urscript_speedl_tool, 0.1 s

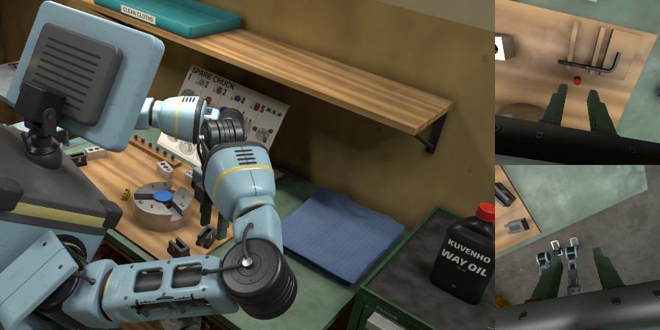R 4 662 873, 0 100 0, 64 0 -77, 45. L 23 820 1260, 0 100 0, 76 0 -65, 30. Base. Camera 893, 6 50 86, 99 -11 0

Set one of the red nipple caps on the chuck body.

speedl(in_tool([0.000, 0.000, 0.000, 0.00, 0.00, 0.00]), a=5) # right
rq_move(151) # right
speedl(in_tool([0.000, -0.001, 0.122, 0.00, 0.00, 0.00]), a=5) # left
rq_move(185) # left
set_base([0.000, 0.000, 0.00])
